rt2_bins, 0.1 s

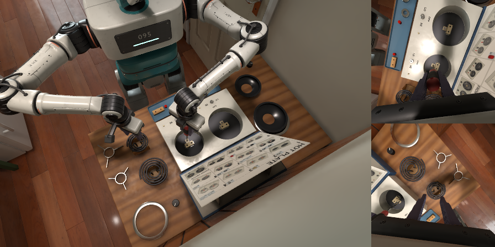R 400 -170 973, -1 0 -100, -71 -71 0, 45. L 454 41 957, 1 -1 -100, 84 54 0, 32. Base. Camera 752 -65 1809, -35 12 -93, 36 93 -1

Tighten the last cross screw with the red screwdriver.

0 128 128 128 128 128 128 164 128 128 128 128 128 84 210 128 128 128
